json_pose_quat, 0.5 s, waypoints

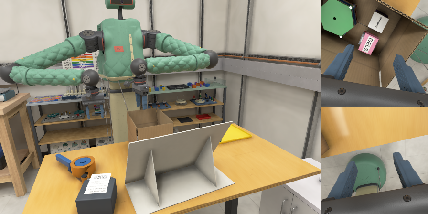R 622 -261 201, 0 0 -100, 0 -100 0, 60. L 683 -18 247, 1 0 -100, -97 -23 -1, 66. Base. Camera 1733 -240 570, -91 29 -30, 31 95 -3
{"right": {"position": [0.622, -0.261, 0.201], "rotation": [0.001, 1.000, -0.001, 0.000], "gripper": 0.060}, "left": {"position": [0.683, -0.018, 0.247], "rotation": [0.003, -0.785, 0.620, -0.001], "gripper": 0.066}, "base": [0.000, 0.000, 0.000]}

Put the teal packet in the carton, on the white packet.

{"right": {"position": [0.622, -0.260, 0.202]}, "left": {"position": [0.709, 0.138, 0.253], "rotation": [0.002, -0.911, 0.413, -0.002], "gripper": 0.070}}
